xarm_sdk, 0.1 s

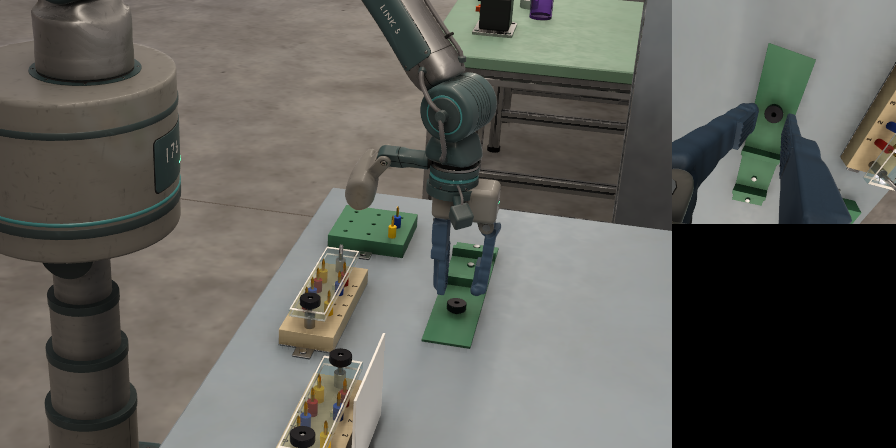R 618 -298 45, 1 0 -100, -99 12 -1, 33. Camera 601 -1638 752, -9 90 -43, 99 11 3
arm.set_servo_cartesian([617.7, -298.3, 44.8, -179.4, -0.1, -97.1])
arm.set_gripper_position(313)

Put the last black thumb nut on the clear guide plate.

arm.set_servo_cartesian([617.9, -298.2, 45.0, -179.5, 0.1, -97.4])
